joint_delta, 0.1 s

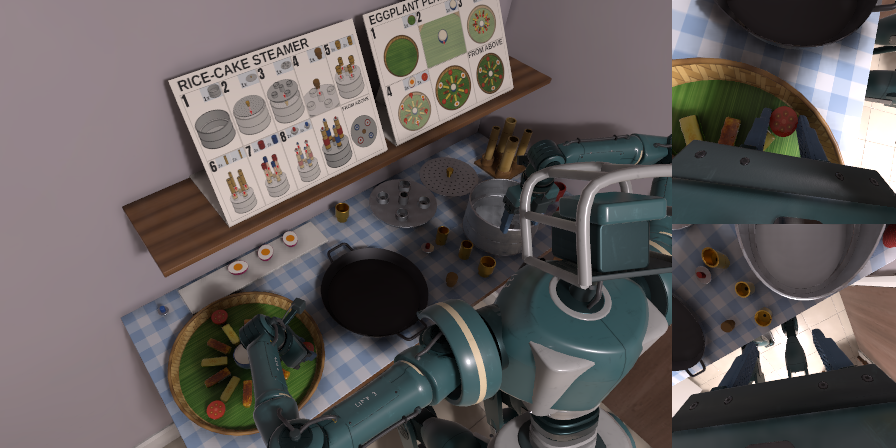R joints 117 47 -96 125 113 -91 -100, 335 -154 187, 0 0 -100, -4 -100 0, 76. L joints 67 110 -87 115 -59 62 -82, 282 425 34, 15 -48 -87, -95 -30 0, 36. Torso joints 267. Base. Camera -276 567 1090, 63 -24 -74, -36 -93 0

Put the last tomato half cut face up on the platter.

L494493487495498483492498 B500500500
